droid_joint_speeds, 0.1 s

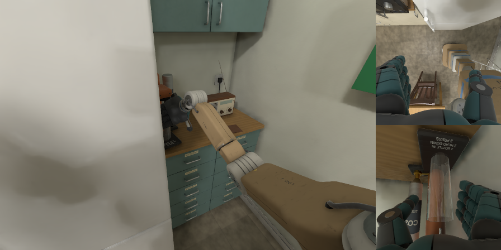R joints 48 24 72 -147 67 81, 822 -259 177, 76 23 -61, -28 96 1, 103, tips 0 -66 180, 43 63 183, 14 63 183, -14 63 183, -43 63 183. L joints 26 146 115 -29 92 -69, 280 339 459, 0 0 -100, 0 -100 0, 156, tips 0 97 180, 43 -93 183, 14 -93 183, -14 -93 183, -43 -93 183. Torso joints 565. Camera 102 -38 577, 77 -37 -52, -43 -90 0

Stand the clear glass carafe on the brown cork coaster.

[0.07, -0.11, -0.40, -0.02, -0.39, -0.20, 0.35, 0.000, 0.000, 0.000, 0.000, 0.000, 0.000, 0.000, 0.000, 0.000, 0.000, 0.000, 0.000, 0.000, 0.000, 0.000, 0.00, 0.00, 0.00, 0.00, 0.00, 0.00, 0.00, 0.000, 0.000, 0.000, 0.000, 0.000, 0.000, 0.000, 0.000, 0.000, 0.000, 0.000, 0.000, 0.000, 0.000, 0.000, 0.000]
